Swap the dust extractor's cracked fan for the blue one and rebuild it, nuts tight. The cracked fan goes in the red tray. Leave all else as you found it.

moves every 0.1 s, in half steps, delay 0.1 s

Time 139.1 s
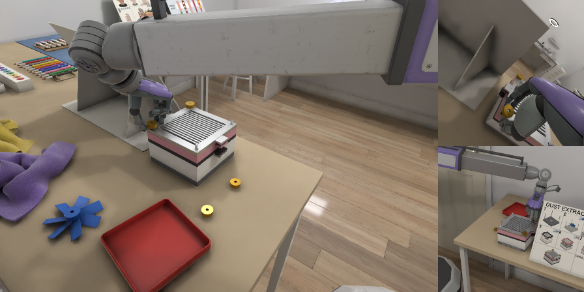C535 R463584393500600501560500580032t516524622i524571623m507571623r491531578l481532570e473530361

Rm500494500
Rt500504500i500495500m500494500
Rt500504500i500495500m500494500
Rt500499500i500495499m500499499
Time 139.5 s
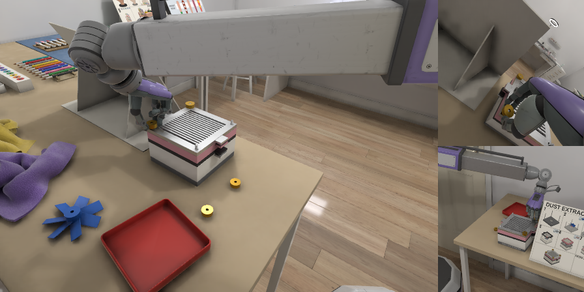C535 R463584393500600501560500580022t515528622i524565623m507565624r491531578l481532570e473530361

Ri500495499
Rt501504499i500499500m499495498
Rt501513496i499495499m499490497r500499497l501500498
Rt502517495i498493499m499489497r500499496l502499496
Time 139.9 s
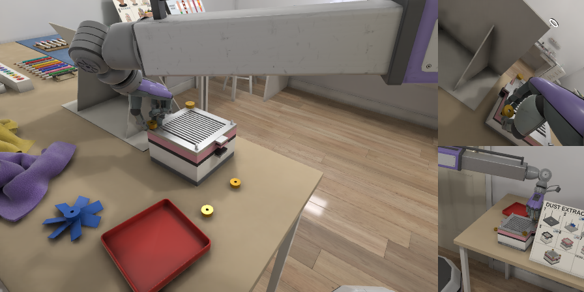C535 R463584393500600501560500580020t515529622i524563623m506564623r491531578l481532570e473530362

R503498501500494500500t501515495i498492498r500499496
R503498501498458501500r500499496l502500496
R503498501498420501500m500490496r500499496l502500496
R503496501500400500500t501515495r500499496
